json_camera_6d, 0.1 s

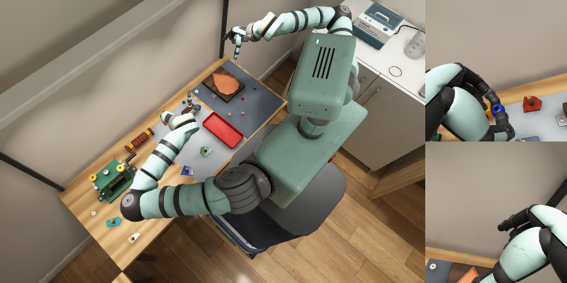R 67 -367 1095, -40 53 75, -43 -83 35, 60, tips 13 -11 103, 13 88 104, 5 36 62. L -151 -86 1098, 12 7 99, 92 38 -13, 5, tips 15 -25 90, 15 -49 92, 5 -37 59. Base. Camera 1970, 3 -41 -91
{"right": {"position": [0.067, -0.367, 1.095], "rotation": [-0.809, 0.186, -0.557, -0.433, -0.829, 0.353], "gripper": 0.060, "thumb": [0.013, -0.011, 0.103], "index": [0.013, 0.088, 0.104], "middle": [0.005, 0.036, 0.062]}, "left": {"position": [-0.151, -0.086, 1.098], "rotation": [0.381, -0.924, 0.019, 0.917, 0.375, -0.133], "gripper": 0.005, "thumb": [0.015, -0.025, 0.090], "index": [0.015, -0.049, 0.092], "middle": [0.005, -0.037, 0.059]}, "base": [0.000, 0.000, 0.000]}

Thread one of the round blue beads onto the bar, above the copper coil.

{"right": {"position": [0.067, -0.366, 1.094], "rotation": [-0.809, 0.186, -0.557, -0.434, -0.829, 0.353], "gripper": 0.060, "thumb": [0.013, -0.010, 0.103], "index": [0.013, 0.089, 0.104], "middle": [0.005, 0.036, 0.063]}, "left": {"position": [-0.151, -0.085, 1.102], "rotation": [0.381, -0.924, 0.018, 0.917, 0.376, -0.133], "gripper": 0.003, "thumb": [0.015, -0.027, 0.090], "index": [0.015, -0.047, 0.091], "middle": [0.005, -0.036, 0.059]}, "base": [0.000, 0.000, 0.000]}
